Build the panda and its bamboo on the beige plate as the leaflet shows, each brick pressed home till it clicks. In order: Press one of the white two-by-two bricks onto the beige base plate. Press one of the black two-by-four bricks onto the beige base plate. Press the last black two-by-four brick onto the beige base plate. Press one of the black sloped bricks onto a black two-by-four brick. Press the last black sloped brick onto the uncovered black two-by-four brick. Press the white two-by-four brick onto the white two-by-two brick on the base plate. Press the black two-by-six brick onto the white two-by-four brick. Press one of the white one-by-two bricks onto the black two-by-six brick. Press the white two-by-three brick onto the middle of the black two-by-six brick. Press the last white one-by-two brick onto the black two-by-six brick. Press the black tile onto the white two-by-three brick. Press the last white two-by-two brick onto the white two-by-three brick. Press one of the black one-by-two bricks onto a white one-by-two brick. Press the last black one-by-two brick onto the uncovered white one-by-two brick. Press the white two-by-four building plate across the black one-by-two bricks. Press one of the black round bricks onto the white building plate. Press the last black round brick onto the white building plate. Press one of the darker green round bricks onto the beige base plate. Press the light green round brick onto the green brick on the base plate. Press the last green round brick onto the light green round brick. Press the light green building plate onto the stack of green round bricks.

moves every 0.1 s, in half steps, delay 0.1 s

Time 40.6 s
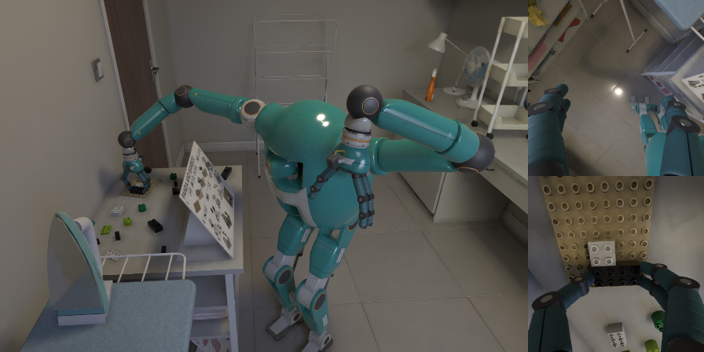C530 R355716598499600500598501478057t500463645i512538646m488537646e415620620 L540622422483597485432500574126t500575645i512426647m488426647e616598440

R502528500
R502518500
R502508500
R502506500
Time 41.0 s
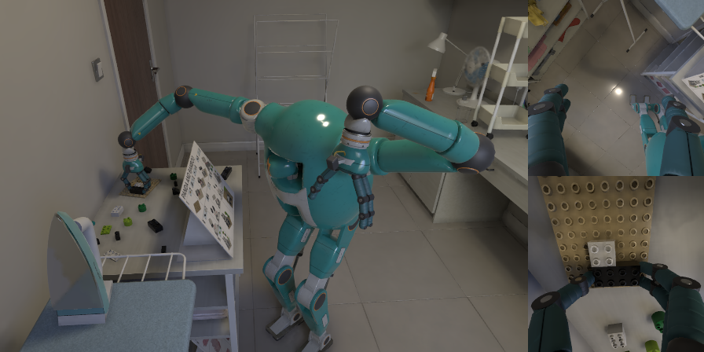C530 R355716598500600500598500478057t500463644i512538646m488537646e415620620 L540622422483597485432500574126t500575645i512426647m488426647e616598440

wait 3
R502504500t500519497i500485498m500485498
R502502500t500506500i500495500m500495500
R500502500t500499500i500501500m500501500
R500502500t500498500i500502500m500502500
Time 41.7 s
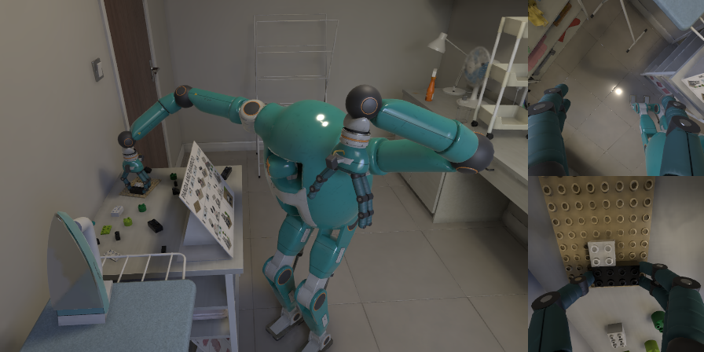C530 R355715598500600500598500478060t500462645i512539646m488539647e416620620 L539622422483597484432500574126t500575645i512426647m488426647e616598440

Rt500497500i500503500m500503500
Rt500497500i500504500m500504500
R500498500t500495500i500504500
R500490500t500497500i500502500
R502466498
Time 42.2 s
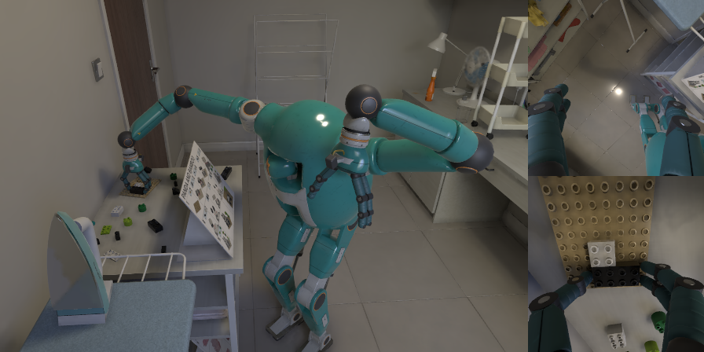C530 R355716598500600500598500478068t500458645i512543646m488542646e415620620 L539622422483597484432500574126t500575645i512426647m488426647e616598440

R506446492500496500500
R521446465500478500500
R537458436500456500500
R543478426500440500500
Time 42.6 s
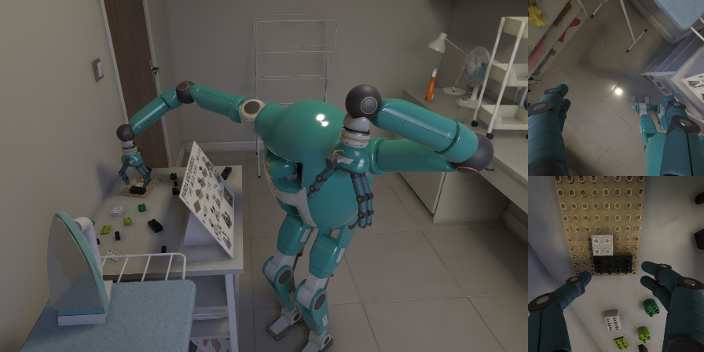C530 R359705593500600500599500489070t500456645i512543646m488543646e418614623 L539622423483597484432500574126t500575645i512426647m488426647e616598440

R539496432500430500500
R535504438500426500500e493496484
R534506443500426500500
R532504445500428498500
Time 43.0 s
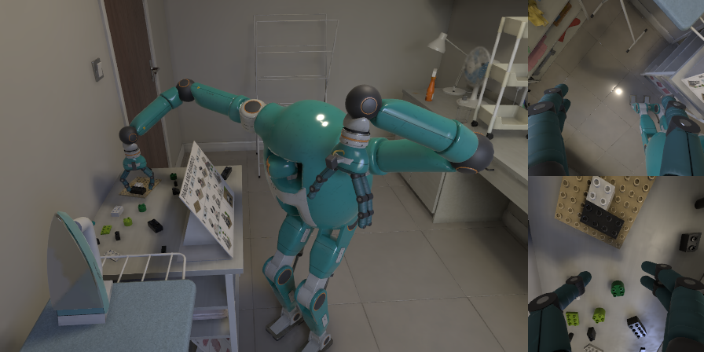C530 R367704578499600500592500540070t500456645i512543646m488543646e417613621 L539622422483597484432500574126t500575645i512426647m488426647e616598440

R530506449500428498500
R530506451498428500500
R530506451498426500500
R528504451500426500500
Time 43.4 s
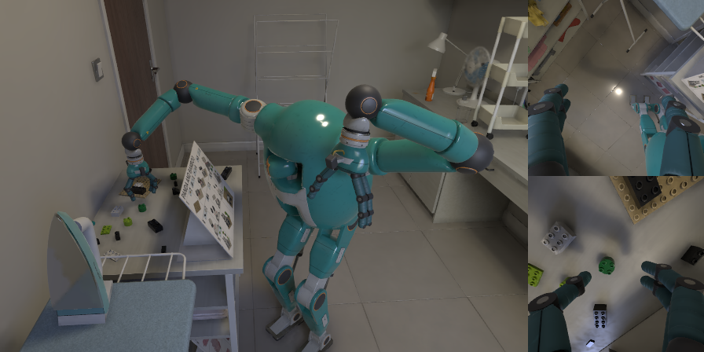C530 R373705567500600500557500582070t500456645i512543646m488543646e415615618 L539622422483597484432500574126t500575645i512426647m488426647e616598440

R528504451500426500500
R530506449500428500500e489502476
R532506449500428500500e489500470
R532504447500426500500
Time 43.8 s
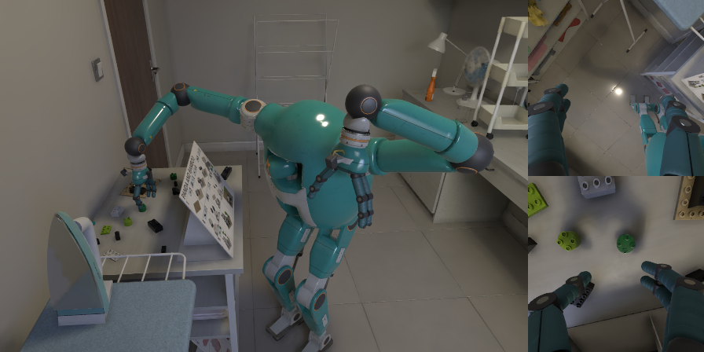C530 R378706557500600500513500599070t500456645i512543646m488543646e413616614 L539622422483597484432500574126t500575645i512426647m488426647e616598440

R534504443500426500500
R535508436500428500500
R537506434500432500500
R534504443500446500500
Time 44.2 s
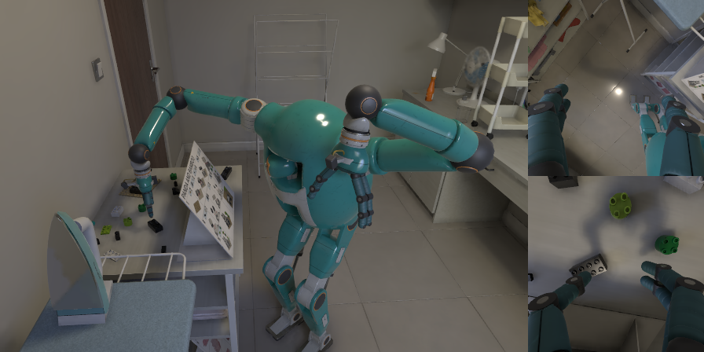C530 R386708543500600500453499588070t500456645i512543646m488543646e410618604 L539622422483597484432500574126t500575645i512426647m488426647e616598440

R526504457498462500500
R515502473498480500500
R507502488500492498500
hold
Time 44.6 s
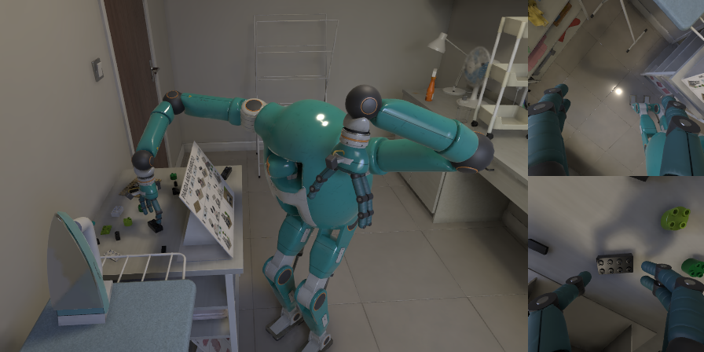C530 R391708535500600500434500575070t500456645i512543646m488543646e409620600 L539622422483597484432500574126t500575645i512426647m488426647e616598440

R500500500500500500500
hold
hold
R498518502t500497500i500502500m500502500
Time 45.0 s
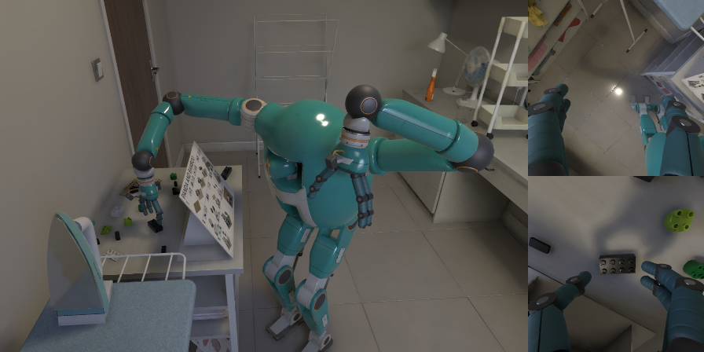C530 R391708534500600500433500574070t500456645i512543646m488543646e408620600 L539622422483597484432500574126t500575645i512426647m488426647e616598440

R496536504500498500500
R496542504
R498536502
R500522500
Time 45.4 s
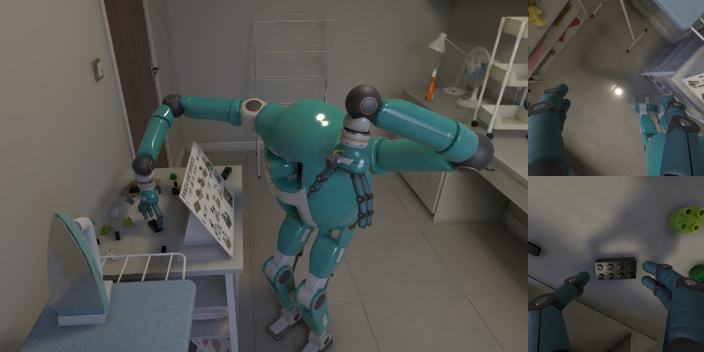C530 R391714535500600500432500573074t500454645i512545646m488545646e408623599 L539622422483597484432500574126t500575645i512426647m488426647e616598440

hold
hold
hold
Rt500509500i500491500m500491500
Rt500513500i500488500m500488500
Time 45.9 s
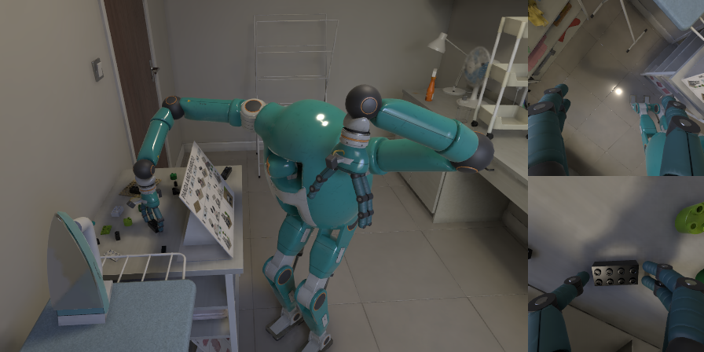C530 R391717535500600500432500573074t500454645i512545646m488545646e408624598 L539622422483597484432500574126t500575645i512426647m488426647e616598440

Rt500512500i500488500m500488500
Rt500505500i500496500m500497500
Rt500514498i500491499m500491499
Rt500524495i500484497m500484497
R496490508500504500500t500525494i500482496m500482496
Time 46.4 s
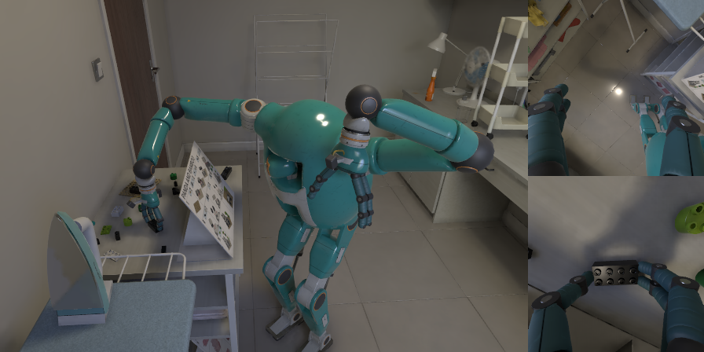C530 R391717535500600500432500573058t500462645i512537647m488537647e408624598 L539622422483597484432500574126t500575645i512426647m488426647e616598440

R491470522500510500500t500526494i500479496m500479496
R482458543500526500500e510470538
R471462569500548500500e516464553
R466470584500564500500
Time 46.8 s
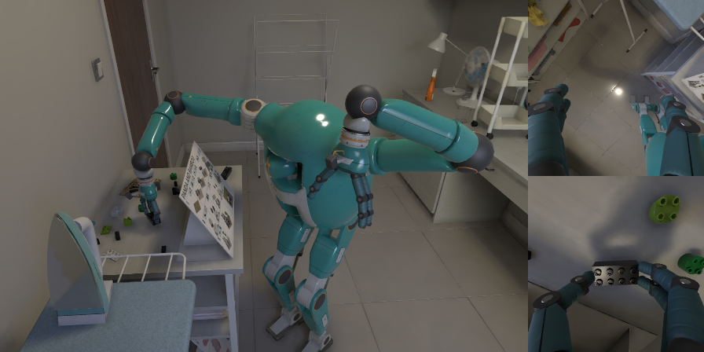C530 R388711542500600500443500582058t500462645i512537647m488537647e409620603 L539622422483597485432500574126t500575645i512426647m488426647e616598440

R465474582500570500500
R469482573500572498500
R471482567500572500500
R471484565502572500500
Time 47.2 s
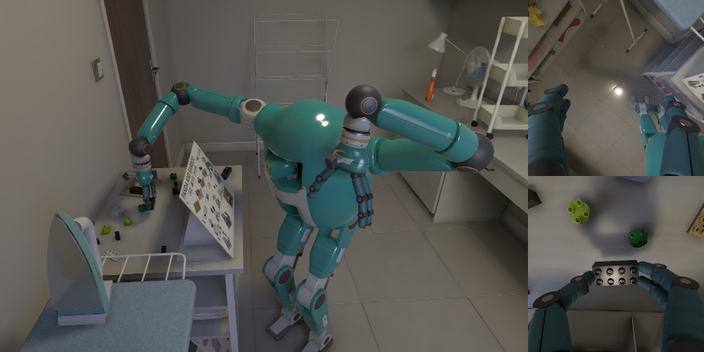C530 R380705560500600500499500600058t500462645i512537647m488537647e415614618 L539622422483597485432500574126t500575645i512426647m488426647e616598440

R473486563502572500500
R475490563500572500500
R475494563500572500500
R473496561500574500500
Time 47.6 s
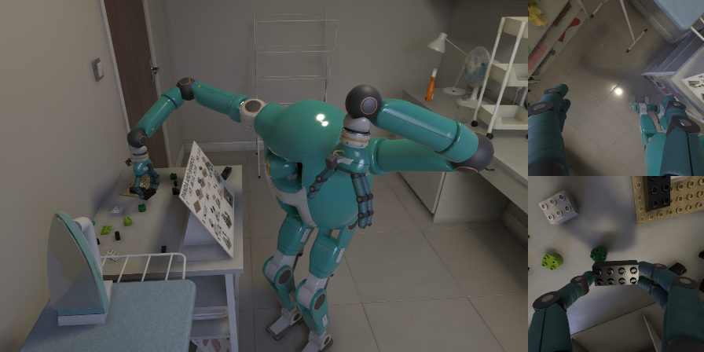C530 R375703574500600500551500586058t500462645i512537647m488537647e419612624 L539622422483597484432500574126t500575645i512426647m488426647e616598440

R473498561502574500500
R473500565502572500500
R473504567500572500500
R471506569500572500500
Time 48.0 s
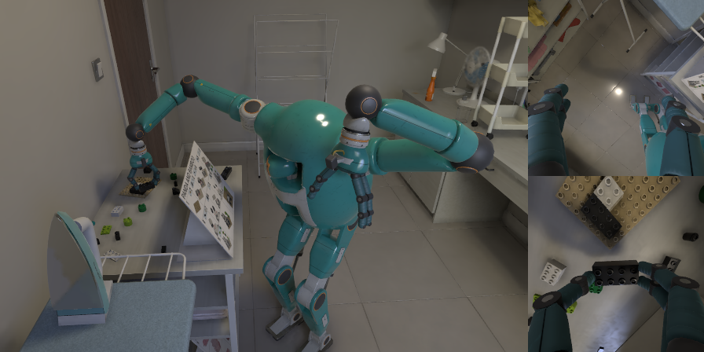C530 R370703587500600500585500553058t500462645i512537647m488537647e421611628 L539622422483597485432500574126t500575645i512426647m488426647e616598440

R471508571500572500500
R467508577500570500500
R466510586500568500500
R469514575500556500500
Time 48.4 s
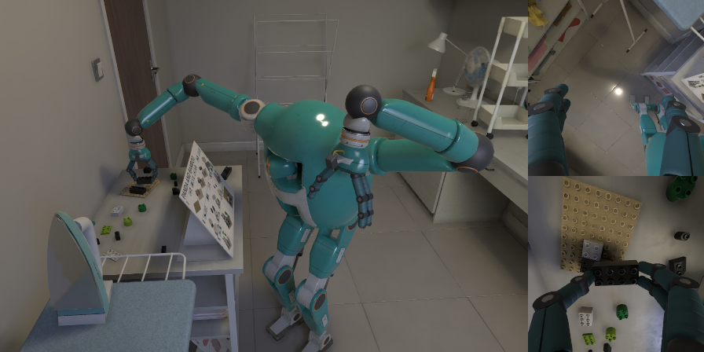C530 R363704603500600500600500502058t500462645i512537647m488537647e423611630 L539622422483597485432500574126t500575645i512426647m488426647e616598440

R476516553500536500500
R485514531502518500500
R495510516
R498504506500502500500
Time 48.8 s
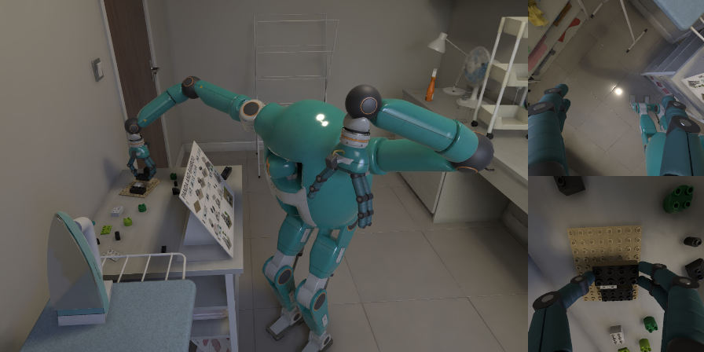C530 R359707613500600500598500478058t500462645i512537647m488537647e422613630 L539622422483597484432500574126t500575645i512426647m488426647e616598440

hold
R500500500
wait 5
R500510498502500502500
R502520498
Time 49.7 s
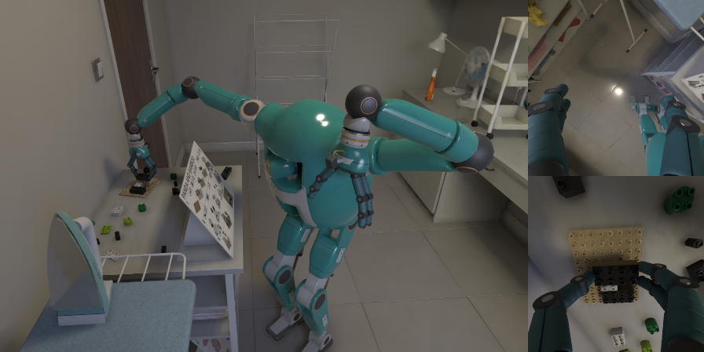C530 R359707614500600500597500478058t500462645i512537647m488537647e422613630 L539622422483597484432500574126t500575645i512426647m488426647e616598440

R502522498
R502520498
R500516500
R498514500
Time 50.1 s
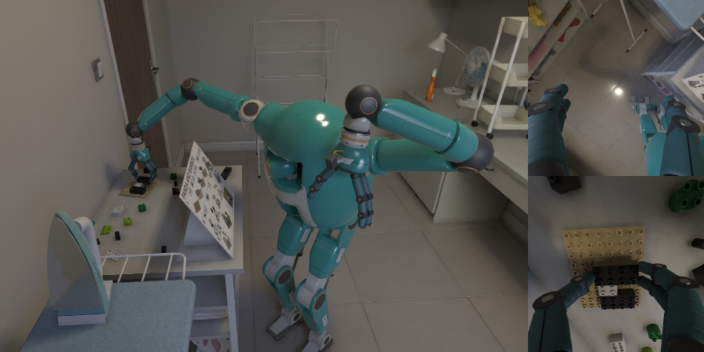C530 R359711613499600501597501478058t500462645i512537647m488537647e421615629 L539622422483597484432500574126t500575645i512426647m488426647e616598440

R500512500
R500512498
R500512500
R500516500
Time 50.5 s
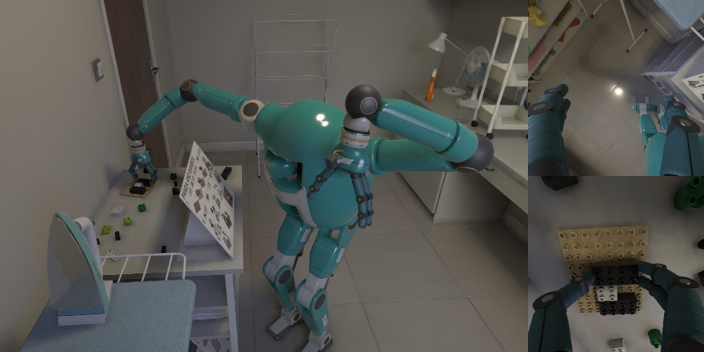C530 R359714613499600501597501478057t500463645i512537646m488537647e420616628 L539622422483597484432500574126t500575645i512426647m488426647e616598440

R500528500
R500536500
R500536500
R502530500
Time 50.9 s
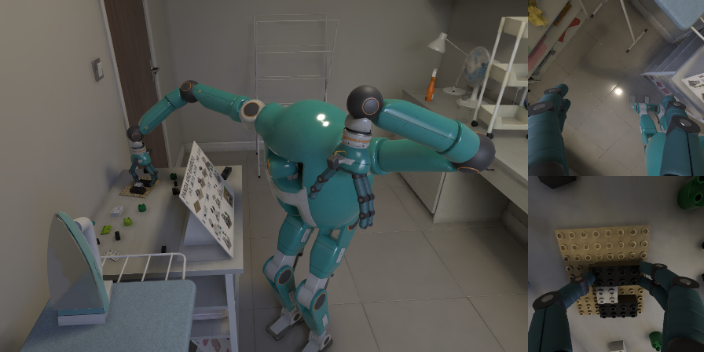C530 R359715614499600501597502477057t500463645i512538646m488538646e420617628 L540622422483597485432500574126t500575645i512426647m488426647e616598440

R502518500
R502508500
R500506498
hold
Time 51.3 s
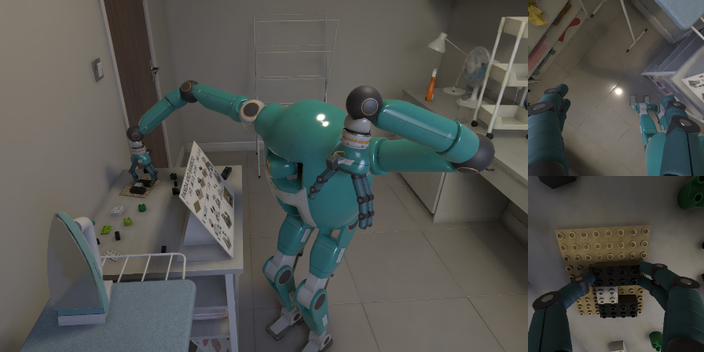C530 R359715614499600501597501478057t500463645i512538646m488538646e420617628 L539622422483597485432500574126t500575645i512426647m488426647e616598440

hold
hold
R502504500t500519496i500484498m500484498
R502500500t500506499i500495499m500495499
Rt500499500i500501500m500501500
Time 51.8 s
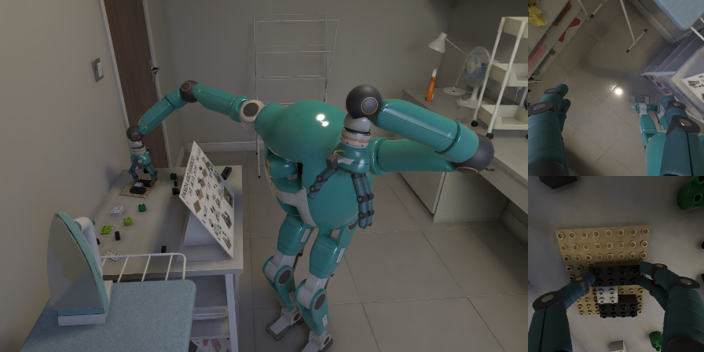C530 R359715614499600501597501478058t500463645i512538646m488538646e420617628 L539622422483597484432500574126t500575645i512426647m488426647e616598440

Rt500498500i500502500m500502500
Rt500497500i500503500m500503500
Rt500497500i500504500m500504500
R500498500t500495500i500504500m500504500
R500490500t500497500i500502500
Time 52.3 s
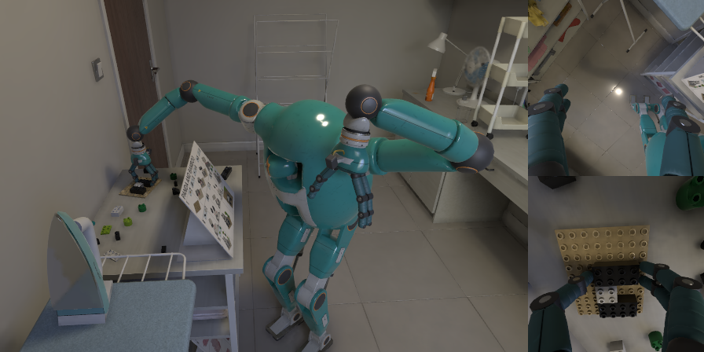C530 R359715613499600501597501478065t500459645i512541646m488541646e420617628 L539622422483597484432500574126t500575645i512426647m488426647e616598440

R502466498m500501500
R508444496500496500500
R530448489500474500500
R551468482500450500500
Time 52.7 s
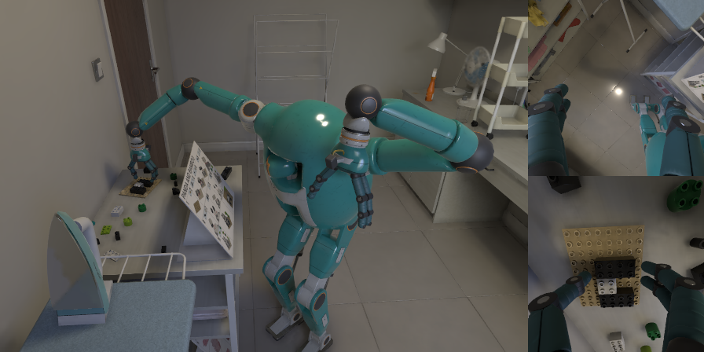C530 R360708613499600501598501479070t500456645i512543646m488543646e423613630 L539622422483597484432500574126t500575645i512426647m488426647e616598440

R555486480500434500500
R549498482500428500500
R543506484500426500500
R539508484500426500500
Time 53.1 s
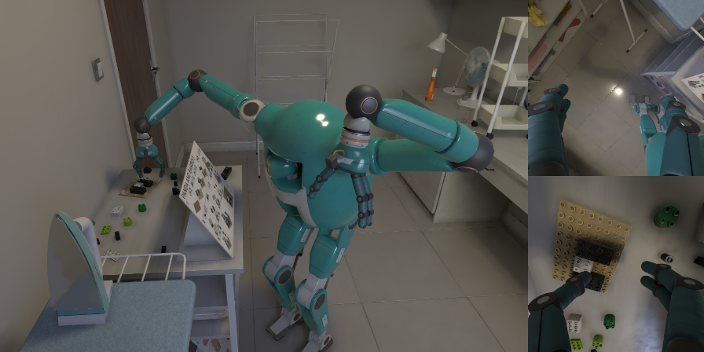C530 R371704609498600501597501523070t500456645i512543646m488543646e429607636 L539622422483597484432500574126t500575645i512426647m488426647e616598440

R537506486500424500500
R535506486500424498500
R535506486500426498500
R537508486500426500500
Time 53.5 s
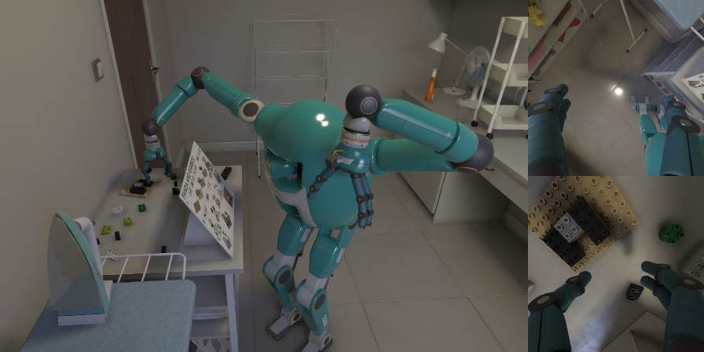C530 R380706605499600500565501576070t500456645i512543646m488543646e432605638 L539622422483597484432500574126t500575645i512426647m488426647e616598440

R537508486500424500500
R537508486500424498500
R539508484500424498500e508500510
R543508482500428500500
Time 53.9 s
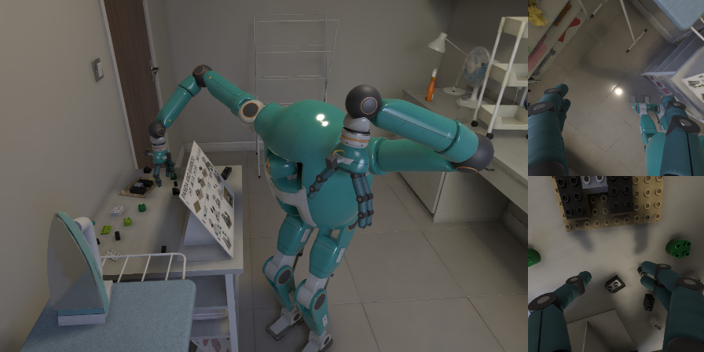C530 R388707602499600500514500599070t500456645i512543646m488543646e434604640 L539622422483597484432500574126t500575645i512426647m488426647e616598440

R543508482500438500500
R539508486500450498500
R526504491500468498500
R512502495500486500500
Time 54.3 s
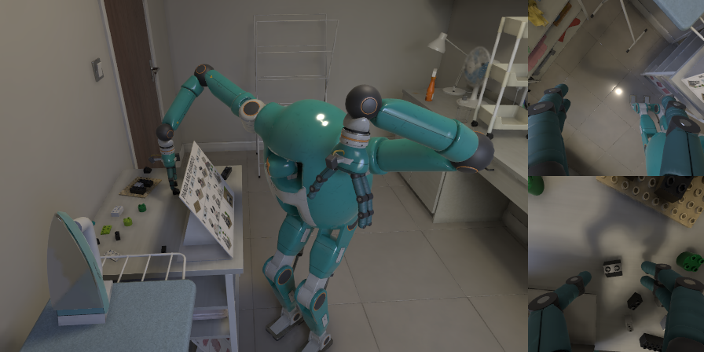C530 R396709599500600500474500597070t500456645i512543646m488543646e435603640 L539622422483597484432500574126t500575645i512426647m488426647e616598440

R504502498500496500500
hold
hold
hold
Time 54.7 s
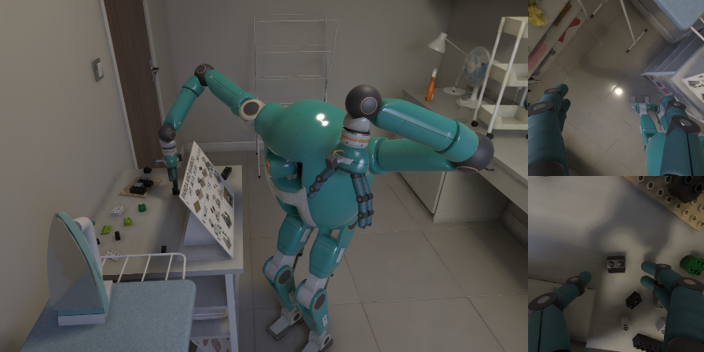C530 R398709598500600500468500595070t500456645i512543646m488543646e435603640 L539622422483597484432500574126t500575645i512426647m488426647e616598440

Rt500509500i500491500m500491500
Rt500512500i500488500m500488500
Rt500512500i500488500m500488500
Rt500503500i500497500m500497500
Rt500511498i500492499m500492499
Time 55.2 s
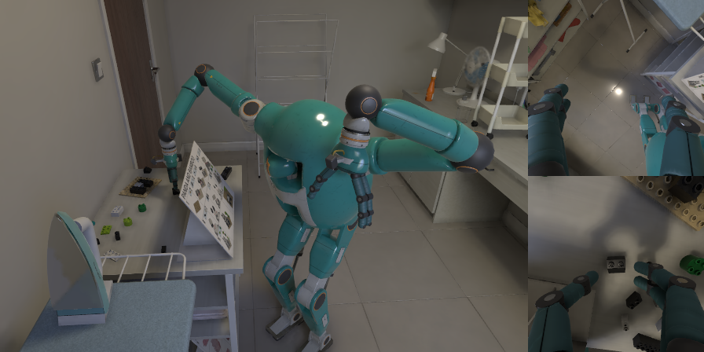C530 R398709598500600500468500595047t500468645i512532646m488532647e435603640 L539622422483597484432500574126t500575645i512426647m488426647e616598440

Rt500503500i500498500m500497500
Rt500511498i500491499m500491499
Rt500497501i500501500m500501500
R500510500
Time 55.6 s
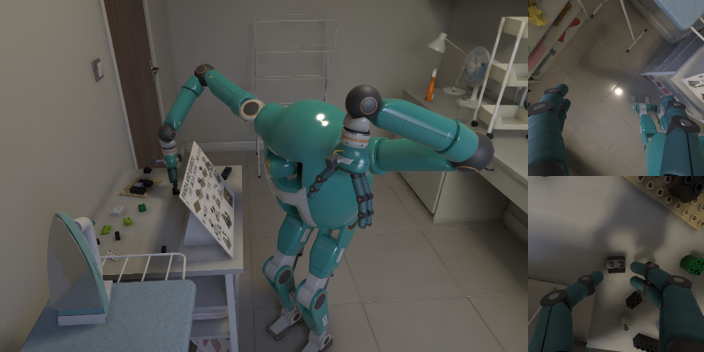C530 R398709598500600500468500595034t500475644i512526646m488526646e435603640 L539622422483597484432500574126t500575645i512426647m488426647e616598440

R498526502i500503501
R498536502
R498536500
R500528500
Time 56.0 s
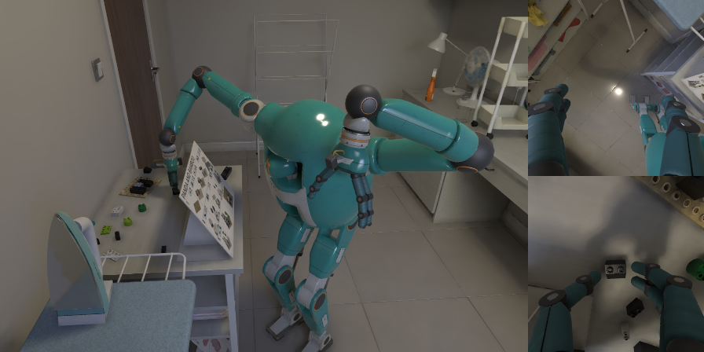C530 R397715598500600500468500595042t500470645i512529647m488529646e433605639 L539622422483597484432500574126t500575645i512426647m488426647e616598440

hold
hold
hold
Rt500508500i500491500m500493501
Rt500512500i500488500m500489501
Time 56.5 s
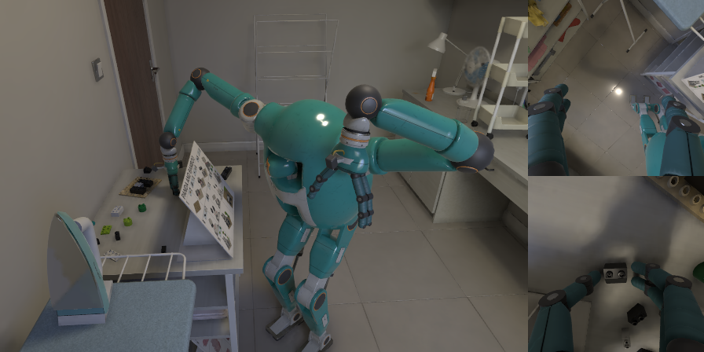C530 R397717598500600500468500595042t500470645i512529647m488529646e431606638 L539622422483597484432500574126t500575645i512426647m488426647e616598440

Rt500512500i500488500m500488500
Rt500502500i500498500m500494500
Rt500505498i500495498m500496498
R500502500t500515494i500488495m500490496
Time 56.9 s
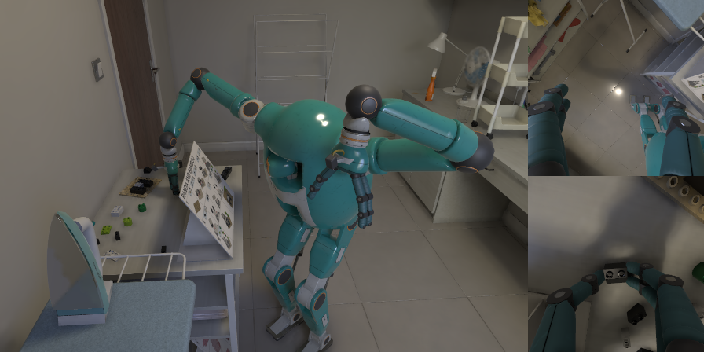C530 R397717598500600500468500595028t500477646i512522648m488522648e431606638 L539622422483597484432500574126t500575645i512426647m488426647e616598440

Rt500523490i500482493m500484494
Rt500524489i500481493m500482493
R494490500t500524490
R482474499500502500500
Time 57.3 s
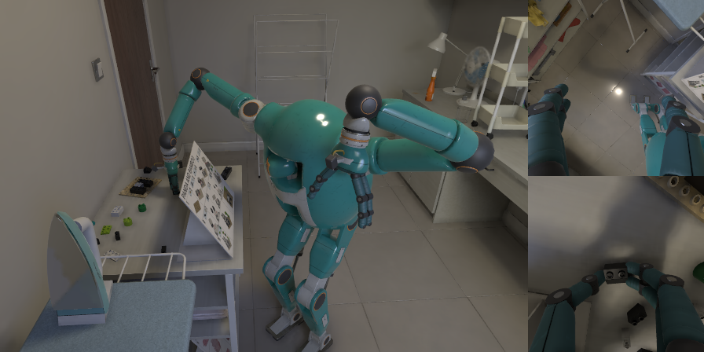C530 R397717598500600500468500595025t500479645i512521647m488521647e431606638 L539622422483597484432500574126t500575645i512426647m488426647e616598440

R458464498500512500500
R430466497500528500500
R410472494500540500500
R400478494500548500500
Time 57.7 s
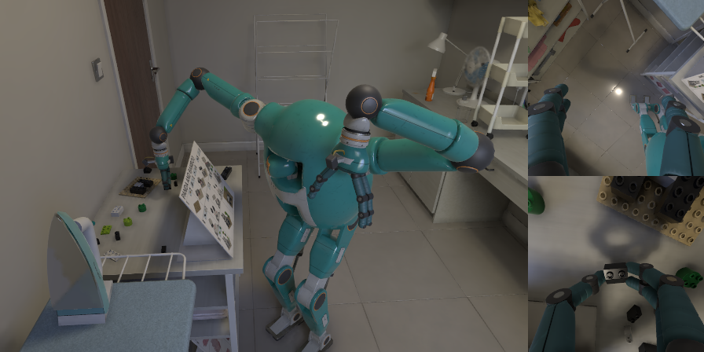C530 R386710598500600500482500598025t500479645i512521647m488521647e430606637 L539622422483597484432500574126t500575645i512426647m488426647e616598440

R400482494500550500500
R404484494500546500500
R422490495500534500500
R448498498500518502500
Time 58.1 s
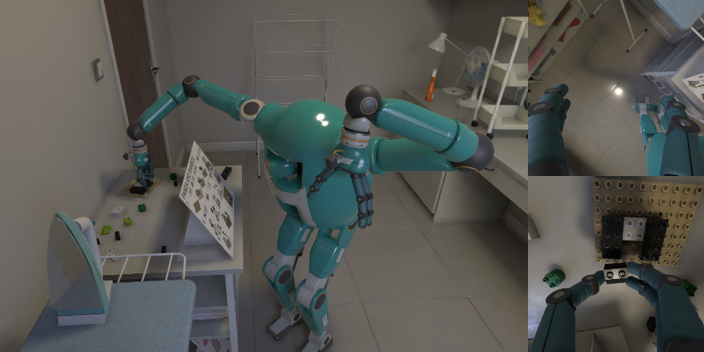C530 R363706597501600500518500598025t500479645i512521647m488521647e421613628 L539622422483597484432500574126t500575645i512426647m488426647e616598440

R470504501502508502500
R484504501502504500500
hold
R498502500500500502500
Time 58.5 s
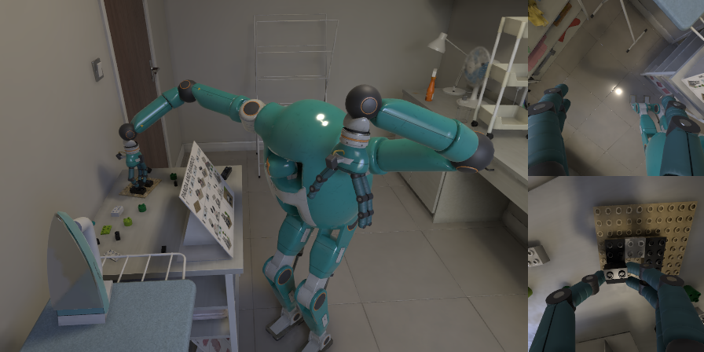C530 R359707597501600500522500597025t500479645i512521647m488521647e419616625 L539622422483597484432500574126t500575645i512426647m488426647e616598440

hold
hold
hold
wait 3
R500506500502506498500
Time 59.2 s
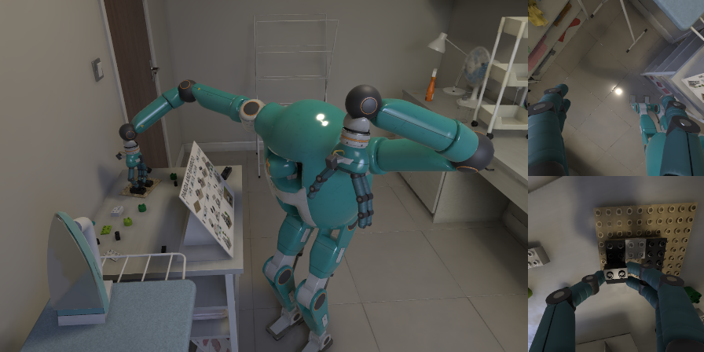C530 R359707597500600500522500598025t500479645i512521647m488521647e419616625 L539622422483597484432500574126t500575645i512426647m488426647e616598440

R500512500504510496500
R500514500
R500510500
R500508500
